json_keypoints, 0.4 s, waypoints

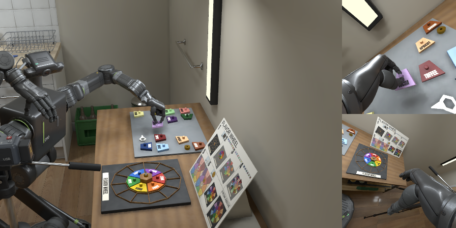R 265 -273 395, -1 1 -100, 100 0 -1, 96, tips 15 -12 123, 21 106 124, 4 106 125, -13 107 122, -28 104 102. L 492 401 74, 0 0 -100, -87 -49 0, 1, tips 15 -36 124, 16 -59 125, 7 -45 63, -10 -42 57, -22 -41 52. Base. Camera 1082 -1360 997, -26 87 -43, 96 28 -1
{"right": {"points": [265.9, -273.4, 514.8, 207.1, -272.9, 395.2, 323.1, -272.7, 394.4], "thumb": [15.0, -12.0, 123.1], "index": [21.1, 105.7, 124.2], "middle": [4.0, 106.3, 125.3], "ring": [-12.5, 106.7, 121.6], "little": [-28.2, 104.4, 102.2]}, "left": {"points": [491.4, 401.1, 194.4, 482.5, 395.8, 74.4, 500.8, 406.2, 74.4], "thumb": [15.3, -36.0, 124.1], "index": [15.7, -58.8, 125.3], "middle": [6.6, -45.1, 63.2], "ring": [-10.3, -42.0, 56.5], "little": [-21.8, -41.4, 51.5]}, "base": [0.0, 0.0, 0.000]}

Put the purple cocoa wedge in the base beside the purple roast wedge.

{"right": {"points": [266.5, -274.3, 514.1, 207.6, -273.5, 394.6, 323.6, -273.4, 393.7], "thumb": [14.9, -12.0, 123.1]}, "left": {"points": [514.6, 297.8, 201.7, 504.1, 297.0, 81.7, 524.2, 297.1, 81.6], "thumb": [16.1, -46.1, 120.7], "index": [17.8, -47.8, 121.2], "ring": [-10.6, -42.1, 56.5], "little": [-21.4, -41.3, 51.4]}, "base": [-0.1, 0.0, 0.000]}
